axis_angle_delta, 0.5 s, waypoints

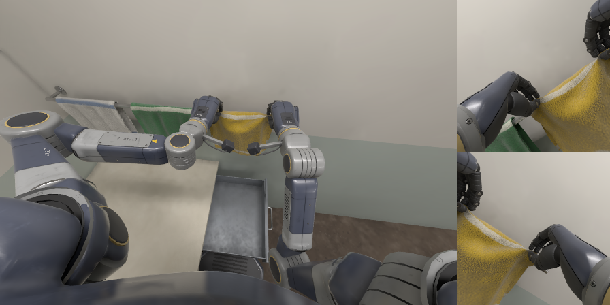R 525 -69 1270, 69 12 -71, 70 11 70, 1, tips 16 43 121, 20 60 125, 4 59 124, -12 56 122, -27 58 109. L 520 112 1270, 70 -8 -71, -71 7 -71, 0, tips 17 -42 122, 21 -57 126, 4 -56 125, -13 -52 122, -28 -53 109. Base. Head 9 54. Camera 106 12 1625, 57 9 -81, 15 -99 0

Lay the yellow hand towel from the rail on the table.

right position: -1.3 0.0 1.3; gripper: 0.0; thumb: 0.0 1.2 -0.5; index: 0.0 -1.0 -0.3; middle: 0.0 -0.2 -0.1; ring: 0.0 -0.1 0.0; little: 0.0 -0.1 0.0
left position: -1.3 0.1 1.3; rotation: 0.36 -0.64 0.67 0.1; thumb: 0.1 -1.6 -0.7; index: -0.1 1.3 -0.5; middle: 0.1 0.6 -0.3; ring: 0.0 0.1 0.0; little: 0.0 0.1 0.0
base: 0.0 0.0 0.0
